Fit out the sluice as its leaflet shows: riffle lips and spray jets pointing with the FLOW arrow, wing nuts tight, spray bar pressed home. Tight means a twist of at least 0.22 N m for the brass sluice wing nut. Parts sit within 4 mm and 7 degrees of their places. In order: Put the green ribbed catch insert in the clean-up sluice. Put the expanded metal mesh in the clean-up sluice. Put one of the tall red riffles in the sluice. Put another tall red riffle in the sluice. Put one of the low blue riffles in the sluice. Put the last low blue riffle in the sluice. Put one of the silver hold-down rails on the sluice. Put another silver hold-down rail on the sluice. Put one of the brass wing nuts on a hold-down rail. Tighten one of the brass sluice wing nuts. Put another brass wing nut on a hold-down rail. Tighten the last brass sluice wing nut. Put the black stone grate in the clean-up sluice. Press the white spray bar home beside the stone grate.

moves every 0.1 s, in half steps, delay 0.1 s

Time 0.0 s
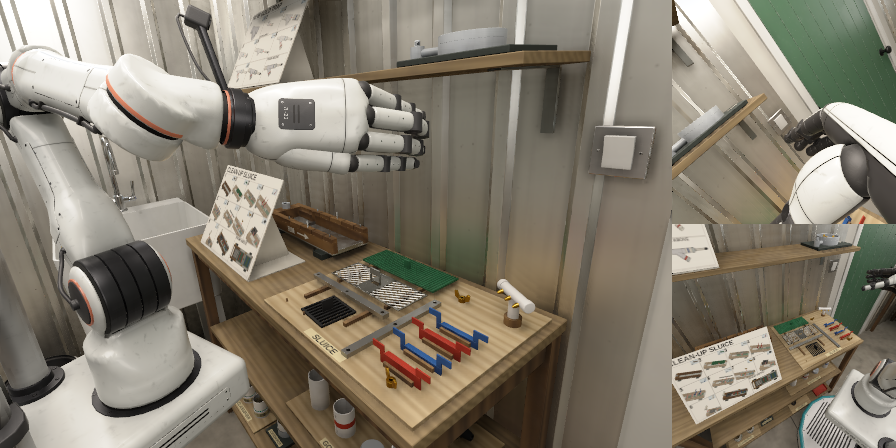C520 R509513392539530587592493461136t521485675i530648677m506649678r482650673l460647646e372493411

hold
Ri499500500m500497500
Ri497500500m500473498r500485502l500497502
Ri494500500m501438479r501441491l502469509
Ri493500499m502424446r502417458l509424494
Rm503447440r503431425l510415454
Rm502478458r502470436l506447436
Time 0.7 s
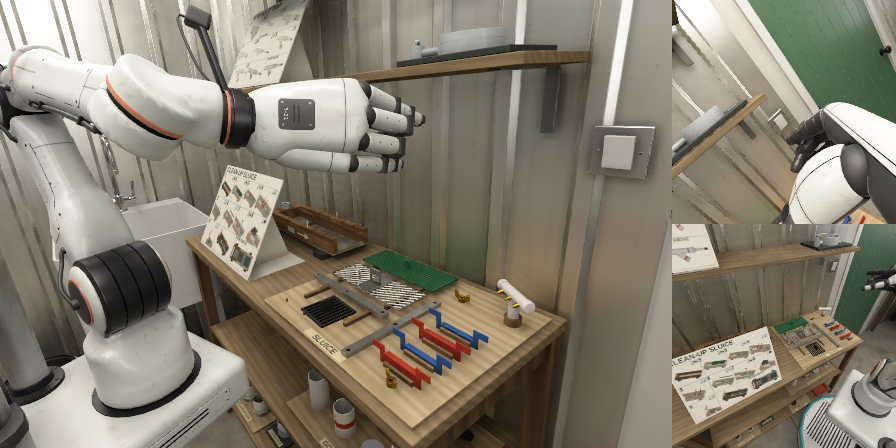C520 R509513392539530587592493461103t521484675i523645677m507572638r484572645l467586649e372494411

Rm501496485l501486452
Rm500499491r501500492l500501482
Ri500501500r501500497l501502492
R510504504497498500500t500506501i500496500m500500495
R523512510492496500500t500511501i500490500
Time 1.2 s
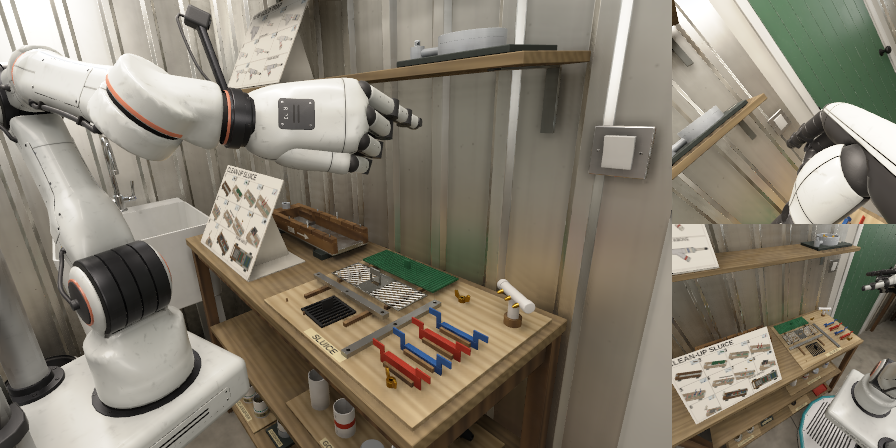C520 R510513392539531587592493461097t521485675i522643678m509562607r486557595l470555587e372493410

R540526515484492499500t500513501i500488500
R554542521480490498500t500513500i500489500
R564554525479486500500t499512500i499488500
R570562530476484500500t500512500i500488500
R575566533474484499500t500513500i500489500
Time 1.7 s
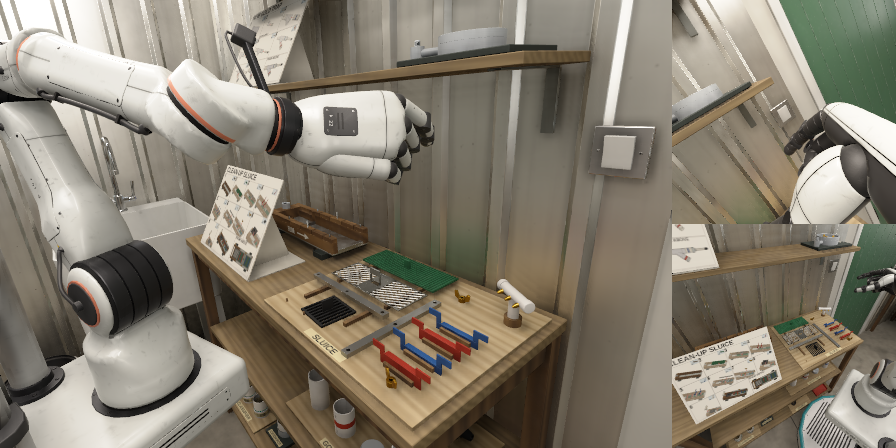C520 R522525398530545584595487473067t521505677i521623678m509562605r486557594l470555585e383484394

R574568534474482499500t500512500i500489500
R570568536474480499500t500511500i500488500
R570570539474480499500t500510500i500488500
R569570540476480500500t500510500i500488500
R567570539477478501500t500510500i500487500
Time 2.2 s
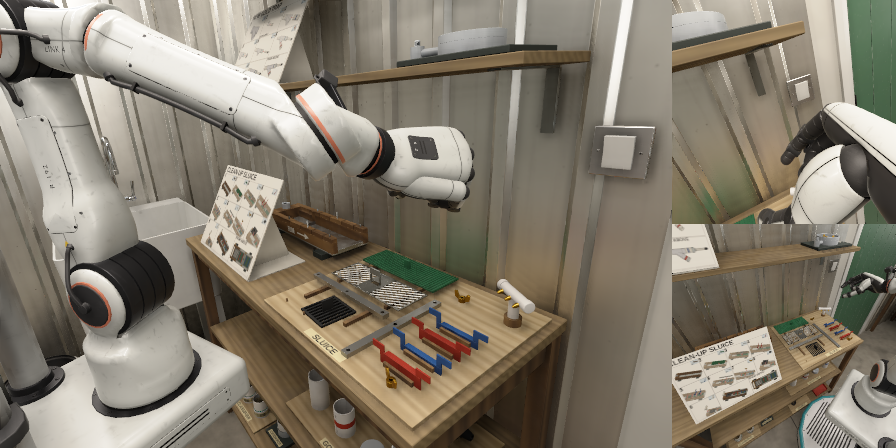C520 R541545408513564575598483497039t521523677i522605678m509562605r486557594l470555585e410477381

R567570539479476503500t500510500i500487500
R572570540480476501500t500510500i500489500
R572568540482476502500t500511500
R572566540482476502500t500511500
R573564538485478502500t500503499i500494498r500500499l500500499
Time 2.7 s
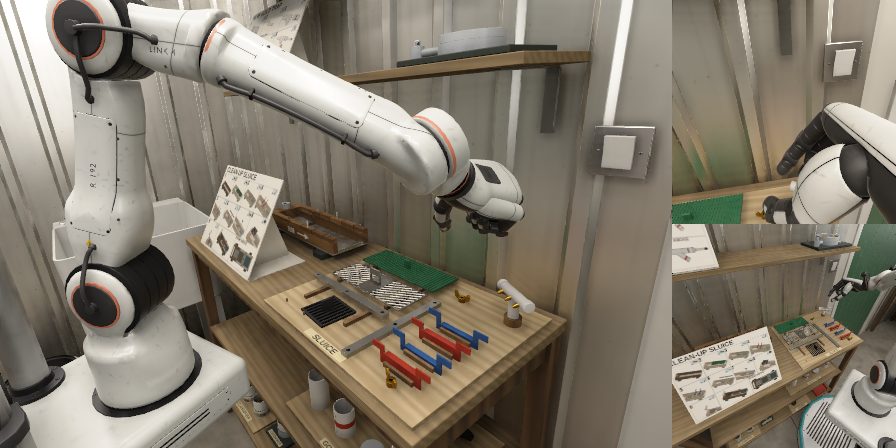C520 R560565418493578562596489525015t521539677i522589679m509562605r486557594l470555585e442483377

R571560537487478502500t501511497i502486496m500500496r500501497l500501497
R568556534489480503500t500499500i499500500m500500501r499500500l501500500
R563552529492482503500t500506499i500497499m500500499r500500499l501500499
R551544524495486503500t501511497i502492497m500500496r500501496l500500496
R538536518496490502500t500499501i500503501m500500501r500500501l500500501
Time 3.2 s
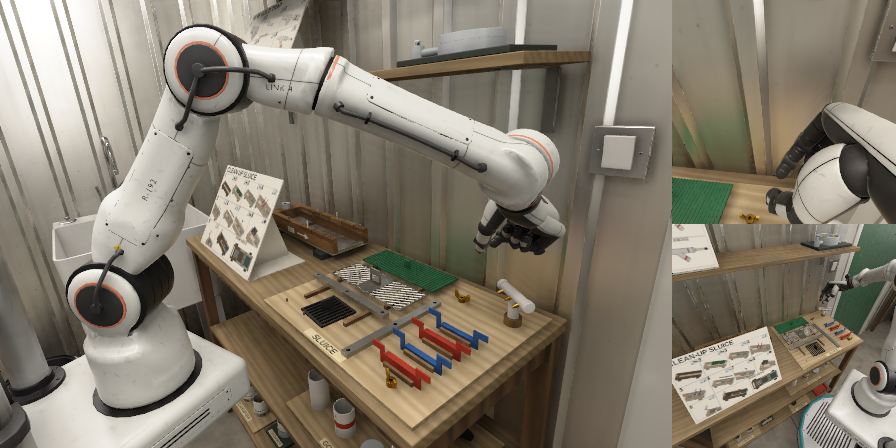C520 R577581427477584550589497546003t522547675i523581676m509562604r486557592l470556583e469498379

R521526513497494500500i498510503
R509518505m500500503r500500503l500500503
R500510500m500500501r500500501
hold
hold
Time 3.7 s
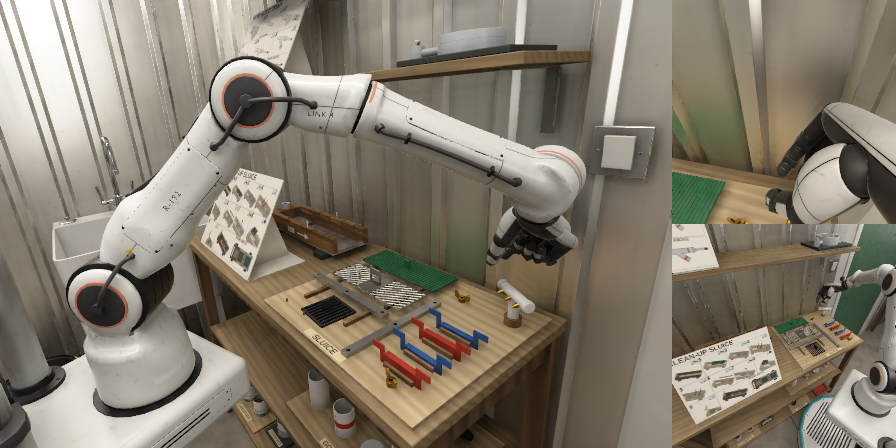C520 R582587429474584547587499549009t522545677i522587678m509562606r486557593l469556585e474502380

hold
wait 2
R496496499
hold
R497496500
hold
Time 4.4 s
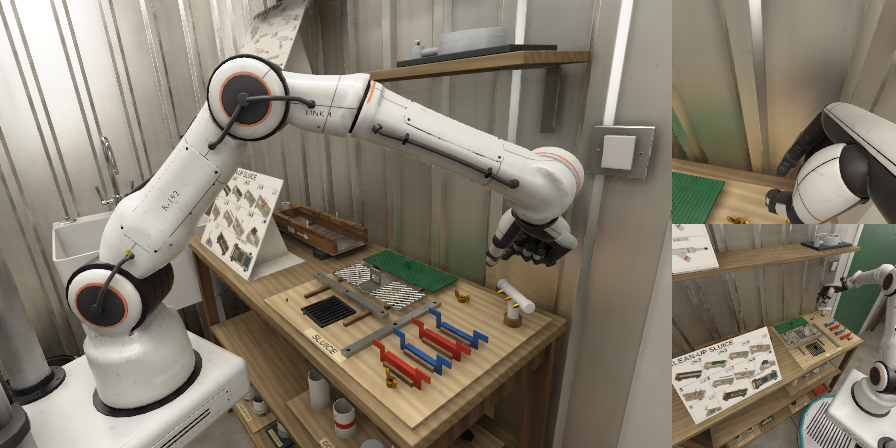C520 R582587429475584547587499549009t522545677i522587678m509562606r486557594l469556585e473501380

hold
E503502
E521512
E551529
E584548
E606560
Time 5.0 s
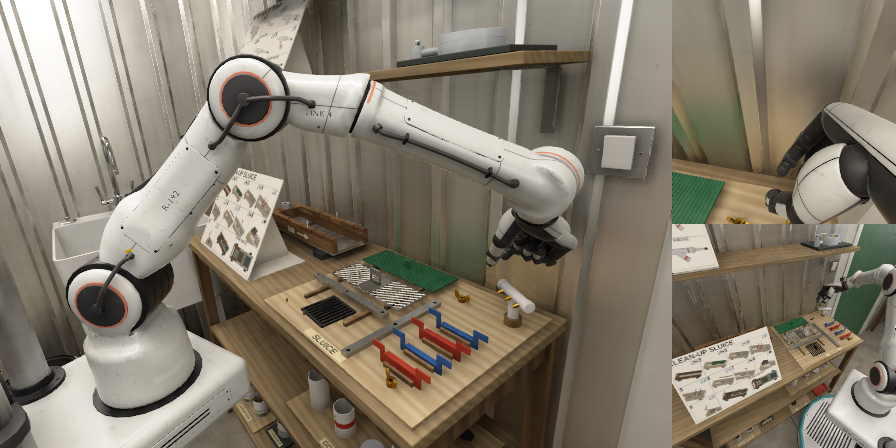C520 R582587429475584547587499549009t522545677i522587678m509562606r486557594l469556585e473502380

E610562
E595554
E563536
hold
hold
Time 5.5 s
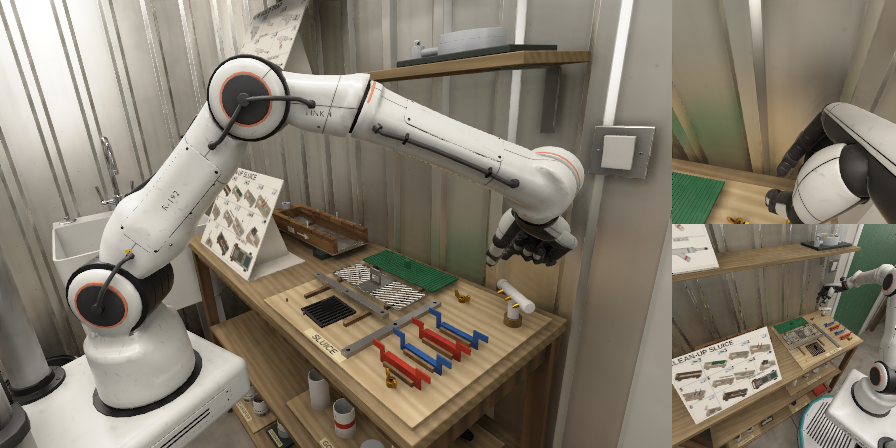C520 R582587429475584547587499549009t522545677i522587678m509562606r486557594l469556585e473502380

hold
hold
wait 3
E487494
E461482
E427467
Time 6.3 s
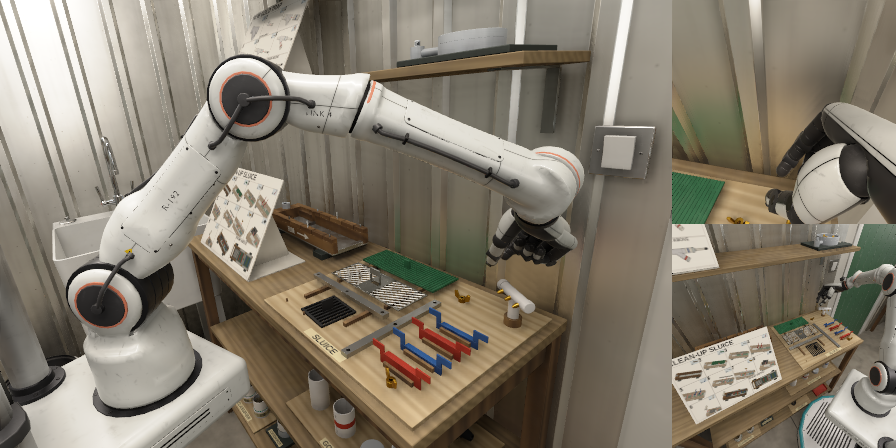C520 R582587429475584547587499549009t522545677i522587678m509562606r486557594l469556585e473502380

E396453
E375443
E368439
E376443
E399454
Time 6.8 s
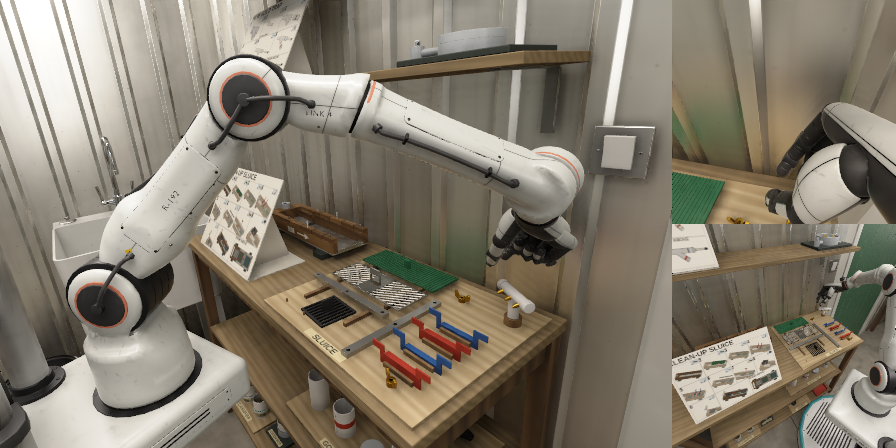C520 R582587429475584547587499549009t522545677i522587678m509562606r486557594l469556585e473502380

E434470
hold
hold
hold
hold
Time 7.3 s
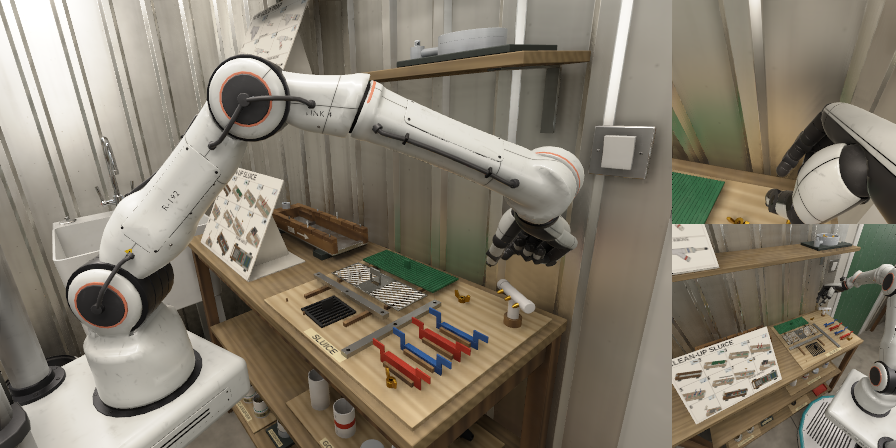C520 R582587429475584547587499549009t522545677i522587678m509562606r486557594l469556585e473502380

hold
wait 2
B501505500
B503515500
B507528500
B510540500
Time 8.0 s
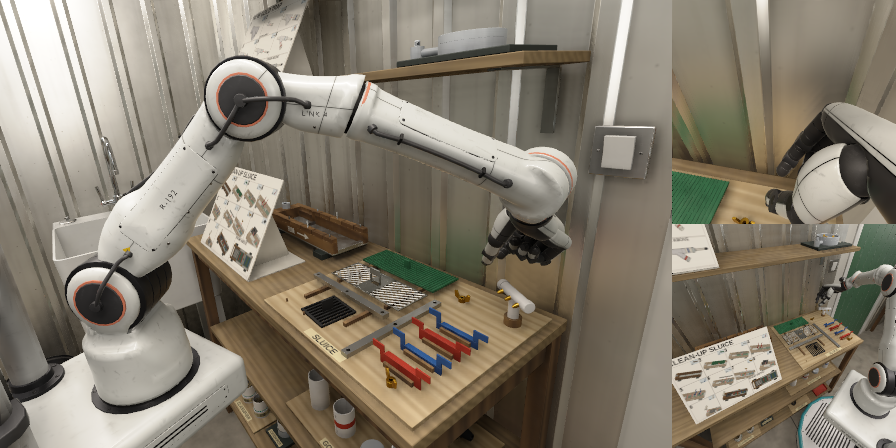C520 R577587434475584547587499549009t522545677i522587678m509562606r486557594l469556585e469501384

B512550500
B513556499
B514560499
R498498499 B513559500
B512555500
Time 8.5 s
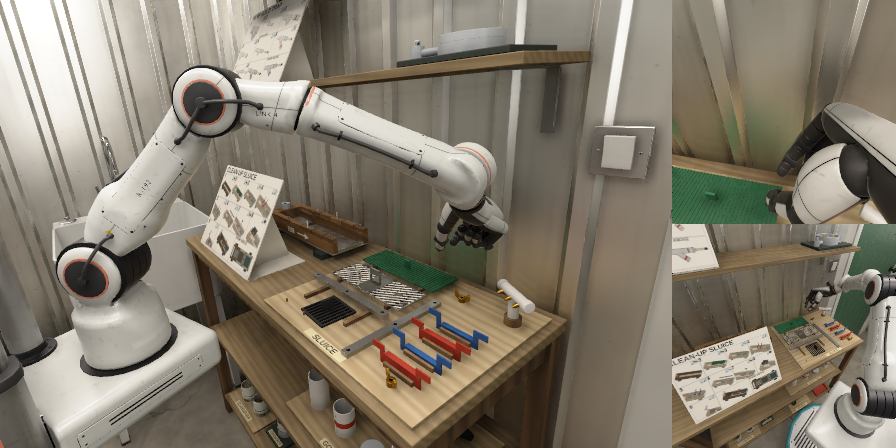C520 R556587457475584547587499549009t522545677i522587678m509562606r486557594l469556585e448501407

B512550500
B510540500
B507529500
B503515500
hold
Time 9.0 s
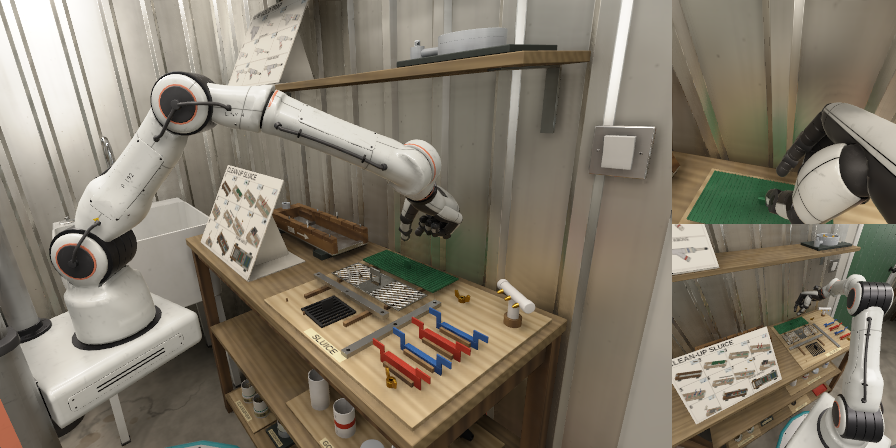C520 R543587472475585547587499549009t522545677i522587678m509562606r486557594l469556585e435501422

hold
hold
hold
R499510502
R504524502
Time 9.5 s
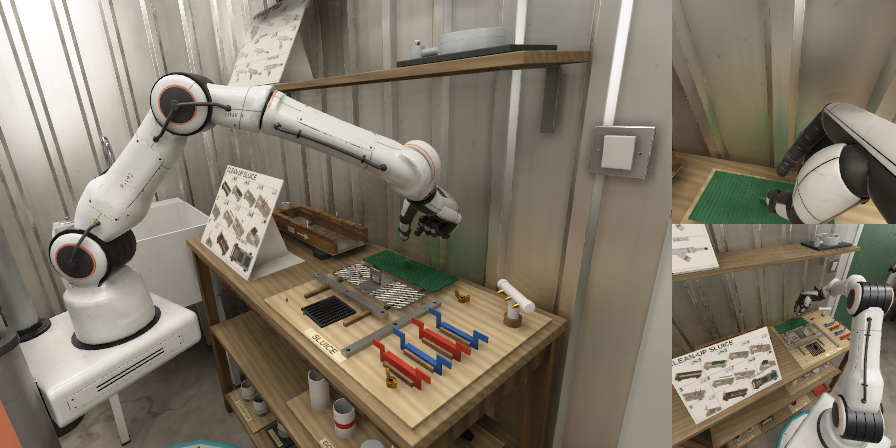C520 R544588471475585547587499549009t522545677i522587678m509562606r486557594l469556585e436502422

R504540502
R503548504
R499548502
R498538499
R496524498
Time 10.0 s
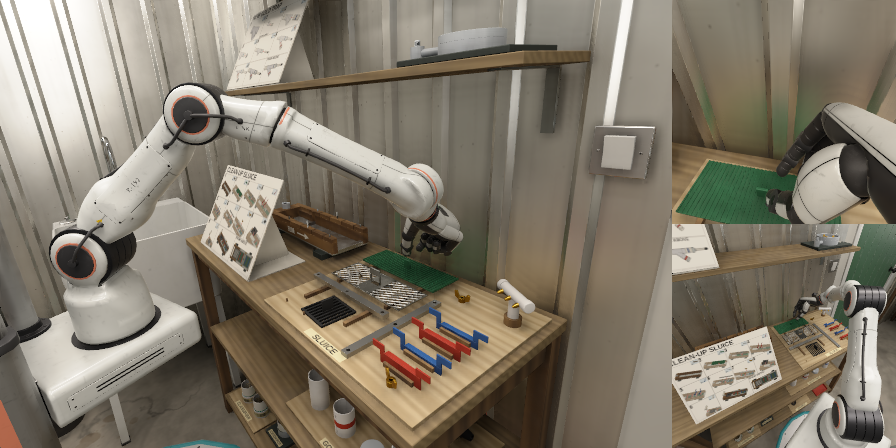C520 R545600472474584547587499549009t522545677i522587678m509562606r486557594l469556585e440506422

R496514498
hold
hold
hold
R495510511
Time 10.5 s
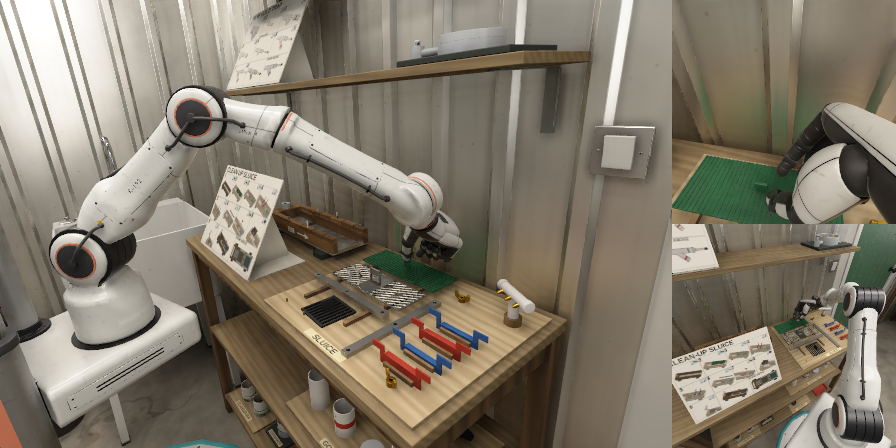C520 R545602472475584547587499549009t522545677i522587678m509562606r486557594l469556585e441507422

R489522521
R487528527
R487524525
R488520519
R492512512
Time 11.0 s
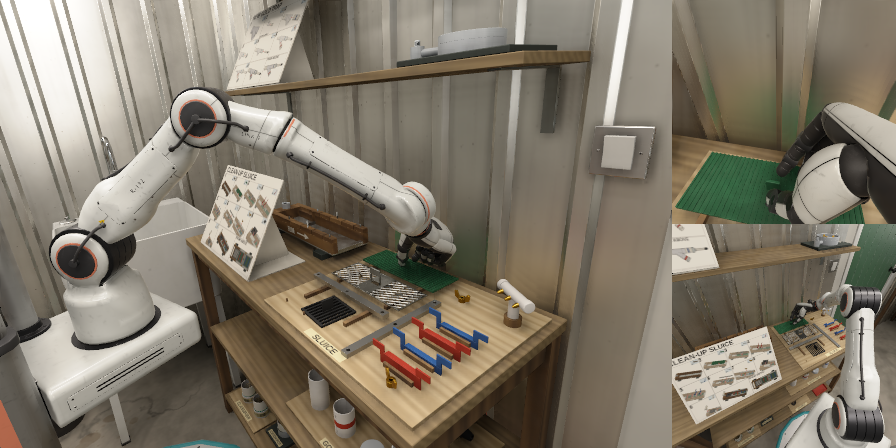C520 R542609478475584547587499549009t522545677i522587678m509562606r486557594l469556585e441508425

R496504507
hold
hold
R496498500
hold
hold
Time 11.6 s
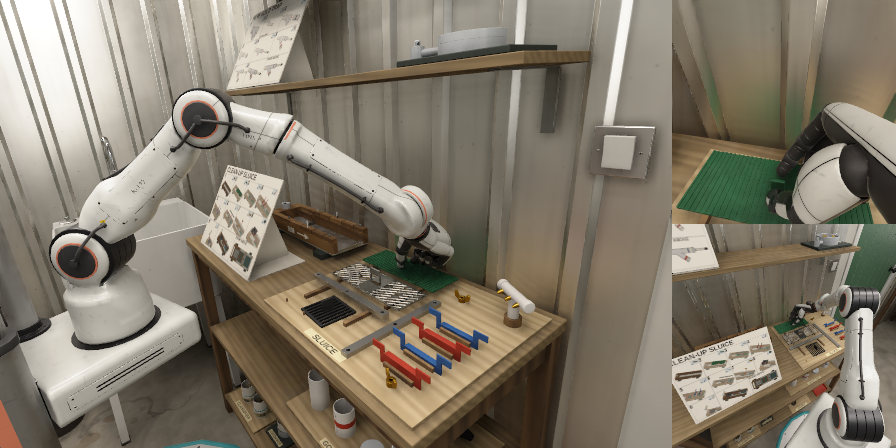C520 R542610479475584547587499549009t522545677i522587678m509562606r486557594l469556585e441508425

Rt500504500i501497500
Rt500506500i501494500
hold
Rt499505500i500494500
Rt499504500i500495500
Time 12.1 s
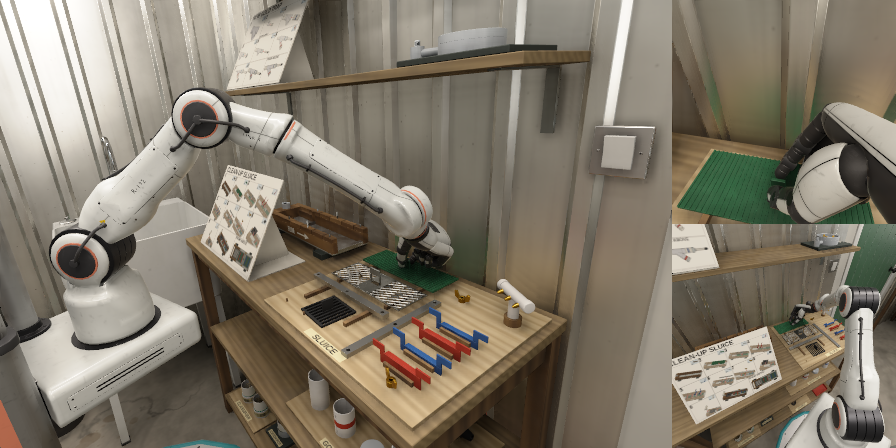C520 R542610479475584547587499549000t522551677i523581678m509562606r486557594l469556585e441508425

Rt500504500i501494500
Rt500505500i501494500
Rt500501499i500498499
Rt501508497i501491496m500500497r500500498l501500498
Rt502517494i503483493m500499495r500500496l501501496
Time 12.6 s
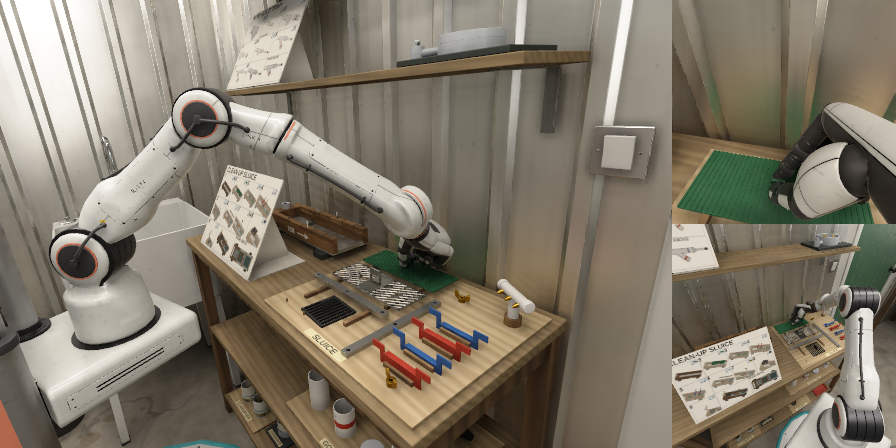C520 R542610478475584547587499549000t521553677i523575679m509562605r486557593l470556584e441508425

R497496501t503524491i504480490r500500496
R497490501t503522492m500500495r500500496l501501496
R498486499i504478491m500500495r500500496l501501497
R498480499r500501496l501501497
R498474499m500500496r500501496l500501497
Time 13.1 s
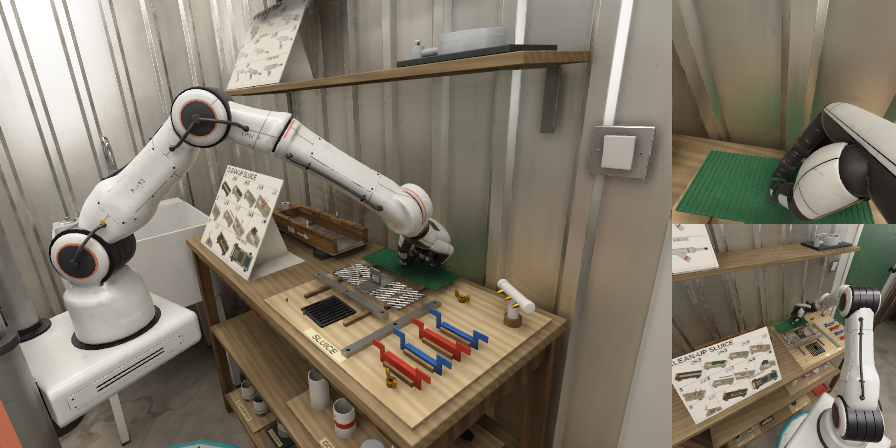C520 R542608479475584547587499549000t522556676i525576678m509561597r486557586l470557578e441507425

R497472501m500500496r500501496l500501497
R497476501
Rm500501496r499501497l500501497
R498494499
Rm500501497r499502498l500501498
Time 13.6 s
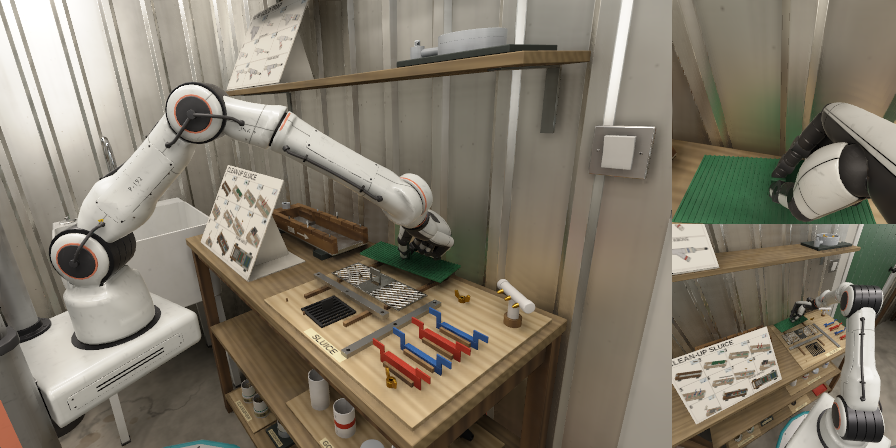C520 R542604479475585547587499549000t522556676i526576678m509563591r486558581l469559574e439506425

Rm500502498r500502498
R496494500
R493480505
R487462512
R476446526501502503500
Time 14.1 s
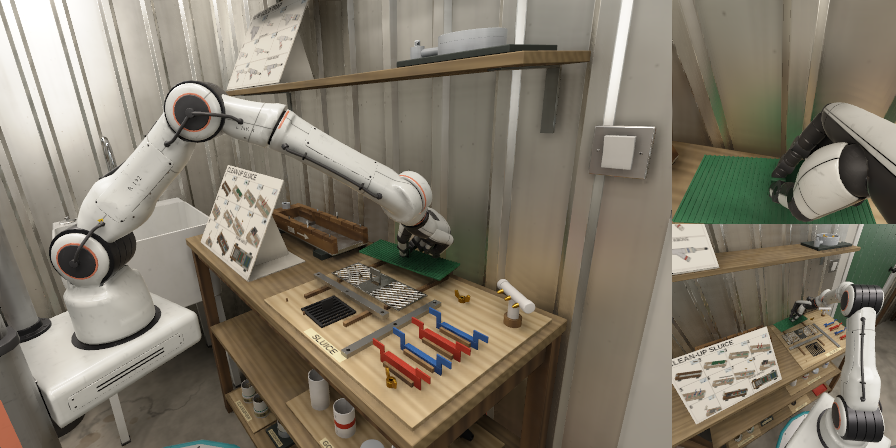C520 R541600480475584547587498549000t522556676i526576678m509564589r486560580l469560573e437504425

R465438538501502507500
R457430550501502507500t504520493r499501499
R452428556500502509500
R445434564500502509500
R440448571501502512500
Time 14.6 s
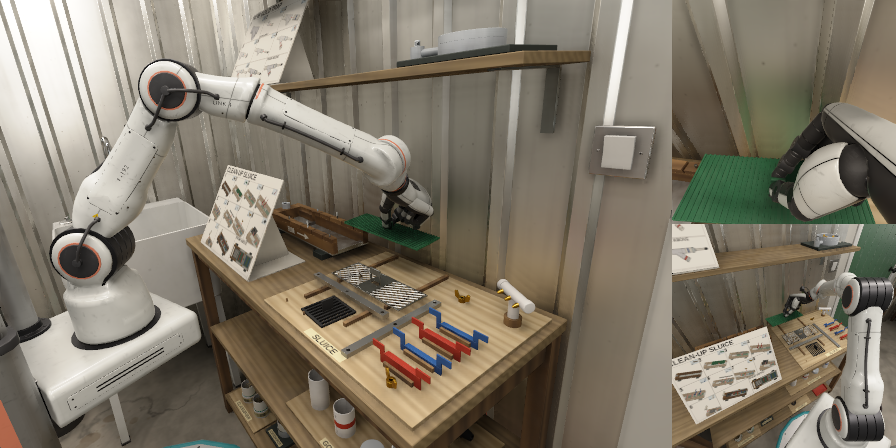C520 R529583494471582549589504546000t522556676i526576678m509564589r485561579l469560572e425494430

R435464575501502512500
R435476577501502512500
R434488579501504512500
R433494580503504513500
R429496583503502513500
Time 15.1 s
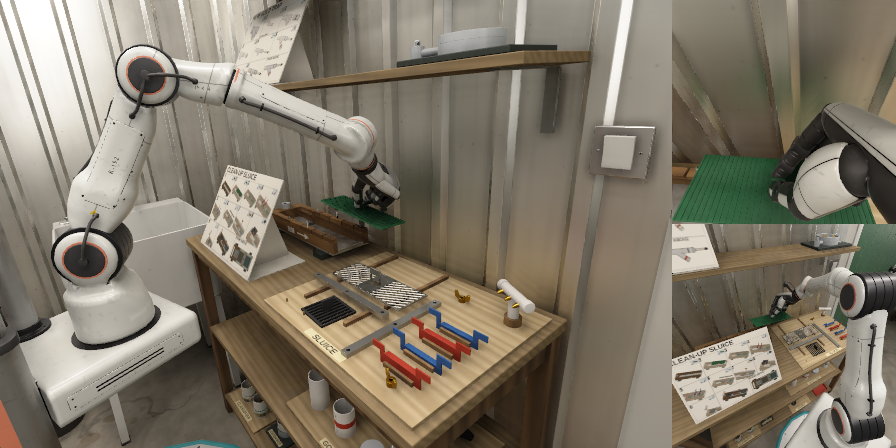C520 R511577515463578551589514543000t522556676i526576678m509564589r485561579l469560572e414488435

R430498581501502512500
R434498579501504512500
R434498579501504512500
R435498575501502512500t505520493
R441504569502502510500
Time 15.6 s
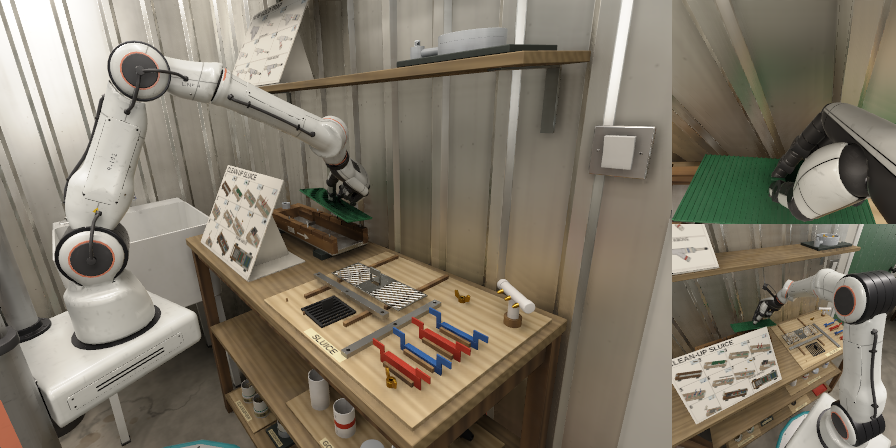C520 R492577537456573552588524540000t522556676i526576678m509564589r485561579l469560572e408486441

R456514552501502507500
R470520532502502505500
R484520514
R495516502
R499506497
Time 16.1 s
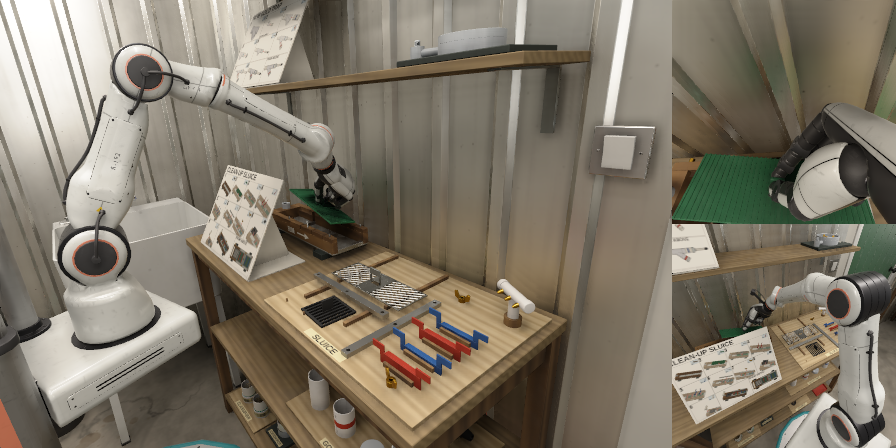C520 R485582546454571554588527539000t522556676i526576678m509564589r485561579l469560572e407487444

hold
hold
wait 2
R501498498
hold
hold
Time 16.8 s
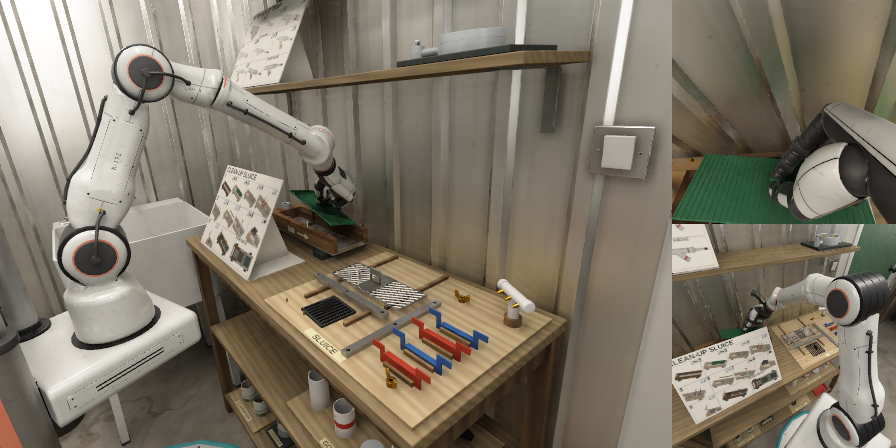C520 R485583546454571554588527539000t522556676i526576678m509564589r485561579l469560572e408487444

hold
R497512501496498498500
R496524503494496495500
R496524503t506520493i502477490
R500516500
R504510500
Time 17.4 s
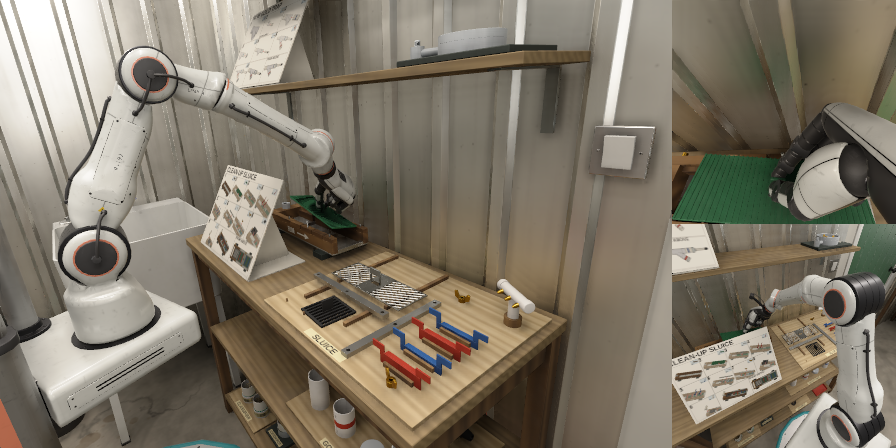C520 R485588547455573551588526540000t524556676i528576679m509564589r485561579l469560572e409488446

R507510504
R505514503i499476490
R502520501501500498500
R496522498504502493500
R494522495507504490500t502522492i495476488
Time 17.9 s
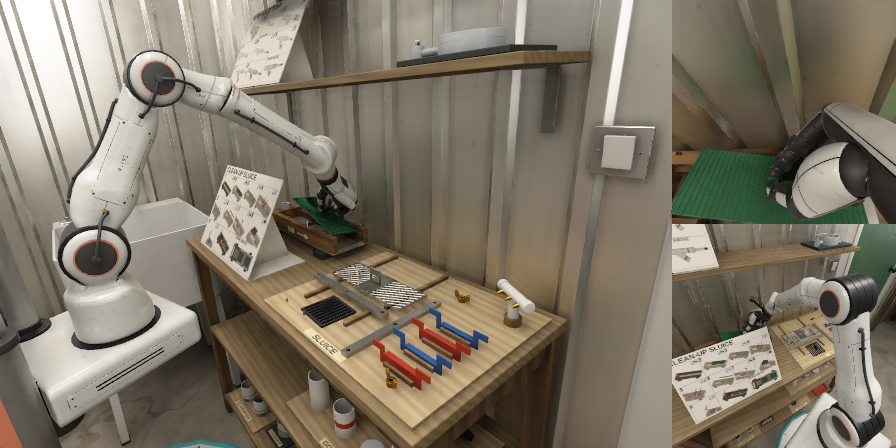C520 R486592548455573551588525540000t527555677i534574679m509564589r485561579l469560572e411489447

R492522494511504488500
R490520493513504484500t503522492i497477489
R490520493511506483500t508522492i502480492
R491518491509506487500
R495514493506504492500
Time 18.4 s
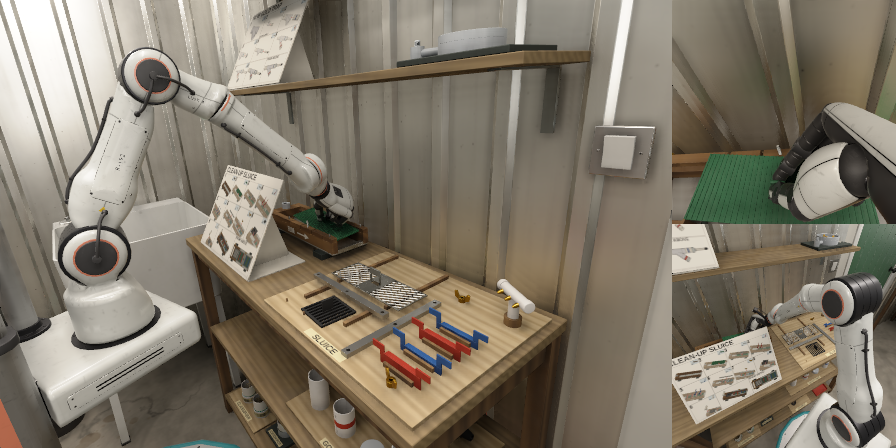C520 R485598547468574559592509538000t521554677i524574678m509564589r485561579l469560572e409488446

hold
R497500501
hold
hold
hold
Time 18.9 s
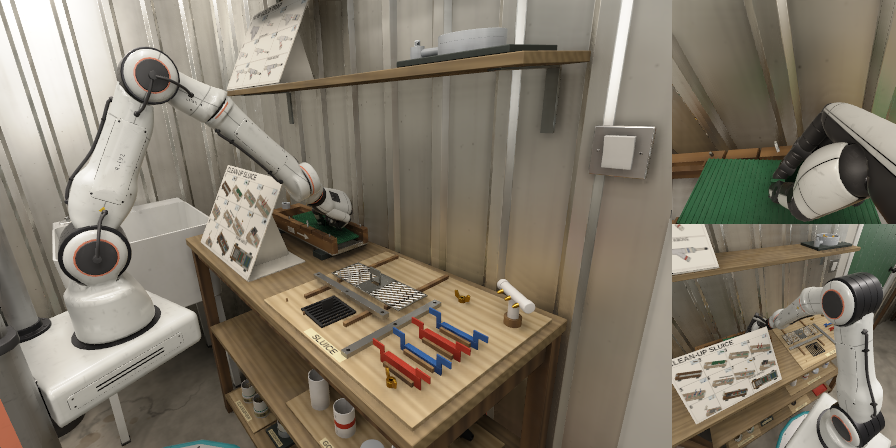C520 R485600546470573561592506538000t522555676i523575678m509564589r485561579l469560572e409488446

R497502501
R495508502501502498500
R495514502
R498516499
R502514496
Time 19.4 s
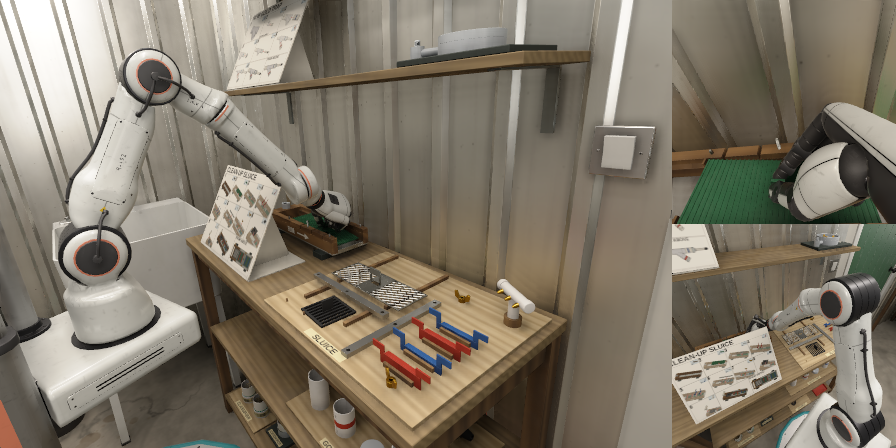C520 R484603547471573561593506537000t522555676i523575678m509564589r485561579l469560572e410489447

R500510496
R499506497
R498506499
R497508501
R496508500
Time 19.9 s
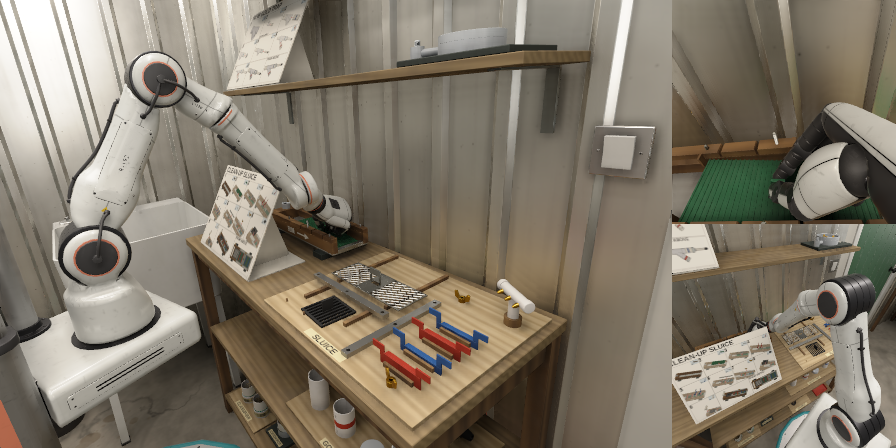C520 R484606547471573562593506537000t522555676i523575678m509564589r485561579l469560572e411490448

R497508501
R498508499
R498506499
R498504499
R498502499
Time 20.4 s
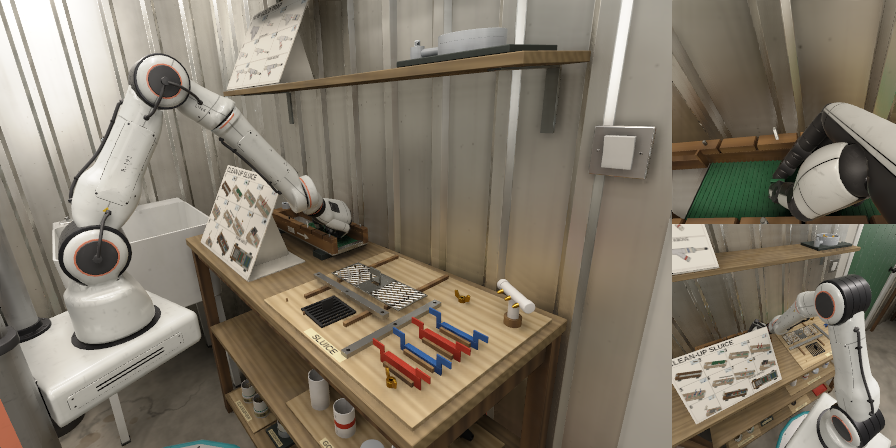C520 R484608547471573561593506537000t522555676i523575678m509564589r485561579l469560572e413491449

R498502499
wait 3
Rt505511496i502490496
Rt499500500i500499500
Rt500499500i500501500
Rt501499500i500501500
Rt501498500i500502500
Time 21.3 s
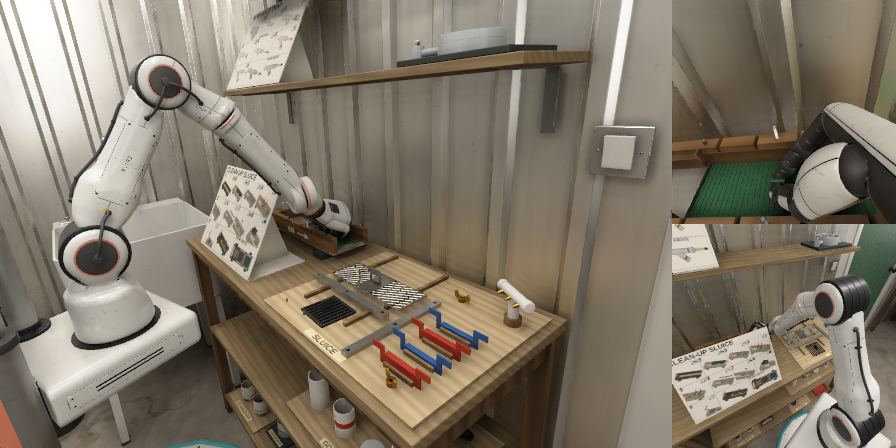C520 R484609548471573562593506537000t521553677i523577679m509565589r485561579l469560572e413491450

Rt501498500i500503500
Rt500493500i498509499m500497504r500500504l501497503
Rt500495500i499508499m500499505r500498505l500498504
Rt500498500m500498510r500497510l501497508
Rm500500506l500499505
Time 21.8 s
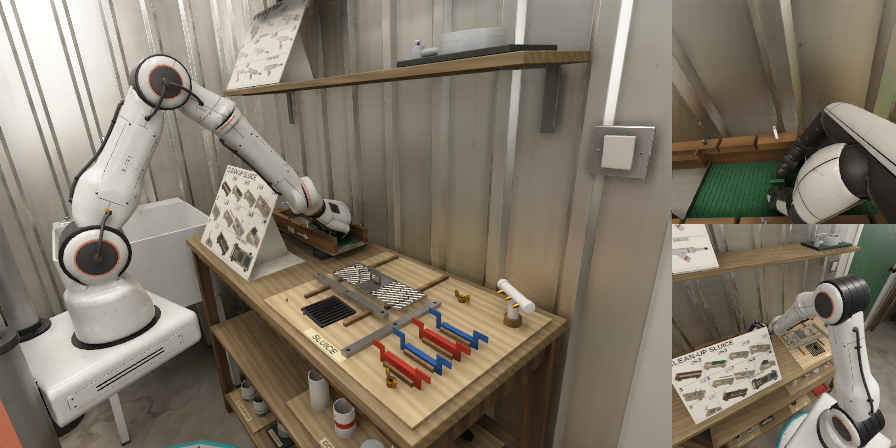C520 R484609548471573562593506537004t522548676i522585677m509562595r486558585l469557577e413491450

Rr500500505
Ri500499501m500500503r500500503l501500502
Rt499498501r500500503l501500502
Rm500500503l501500502
Rm500500503r500500502l500500502
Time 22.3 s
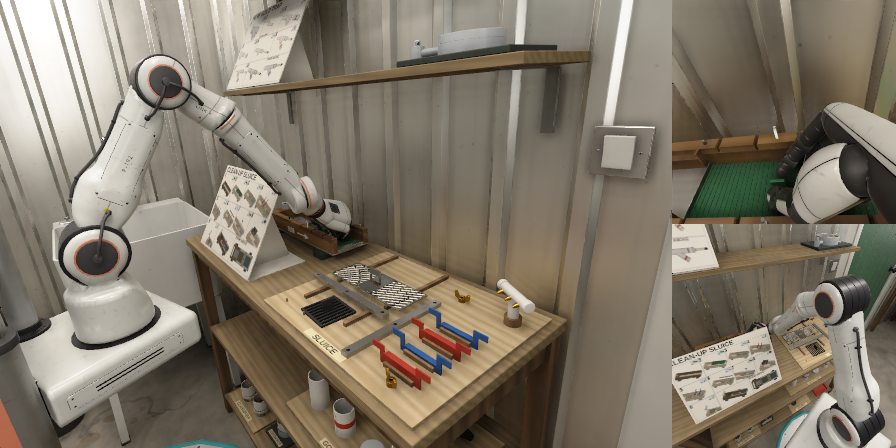C520 R484609548471573562593506537005t522548677i523585679m509562602r486558593l469556583e413491450

Rt499499500i499500500m500500503
Rm499500503l501499502
Ri499500499
Rm500500501
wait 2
R499484497
